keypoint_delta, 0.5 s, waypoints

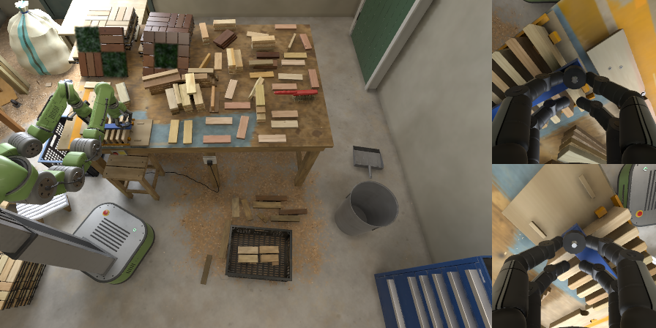R -666 1238 885, 0 100 0, -58 0 -82, 24, tips 18 -19 147, 18 21 147, -18 14 145, -18 -14 145. L -848 1239 886, 0 100 0, -86 0 51, 23, tips 19 20 147, 18 -20 147, -18 -13 144, -18 11 144. Base. Camera 2091, 1 89 45, 100 -2 0

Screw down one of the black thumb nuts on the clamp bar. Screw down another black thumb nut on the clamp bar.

R519500507502500457498501544t500510496i500486495m500493497r500507497 L509500481543499506458500493t499496499i501504498m500497501r500503501
